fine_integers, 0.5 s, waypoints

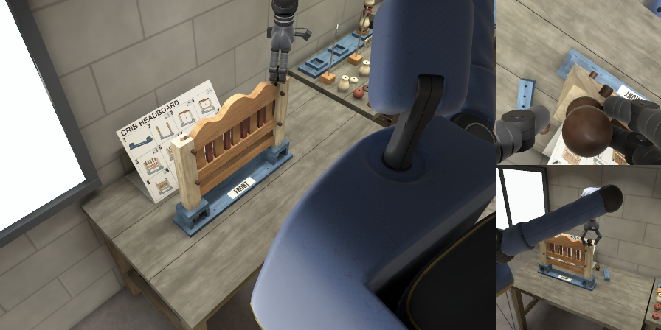R 713 -348 1113, -2 -1 -100, -64 76 1, 49, tips 0 -38 176, 15 32 176, -15 34 178. Base. Camera -142 398 1889, 55 -39 -74, -58 -82 1
71305,-34789,111263,10709,-29298,-1,4861,0,-3782,17618,1517,3212,17624,-1517,3446,17758,0,0,0

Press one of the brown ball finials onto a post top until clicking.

71267,-34683,111739,10731,-29325,-77,4934,0,-3683,17695,1517,3618,17862,-1517,3478,17748,46,-20,-1
